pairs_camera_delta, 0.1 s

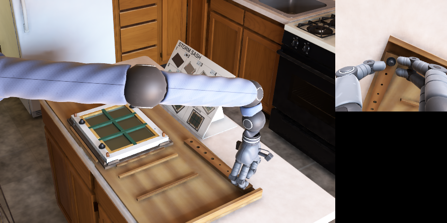R 279 249 1646, -2 84 54, -62 42 -66, 24, tips 0 -24 159, 15 22 160, -15 22 160. Base. Camera 1150, 1 -84 -54

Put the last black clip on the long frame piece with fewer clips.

position x=+0 y=+0 z=+1 rotation rx=-0.1 ry=+0.2 rz=-0.3 grip=+1 thumb thumb_x=+0 thumb_y=+0 thumb_z=+0 index index_x=+0 index_y=+0 index_z=+0 middle middle_x=+0 middle_y=+0 middle_z=+0 | base forward=+0 left=+0 turn_left=+0.0
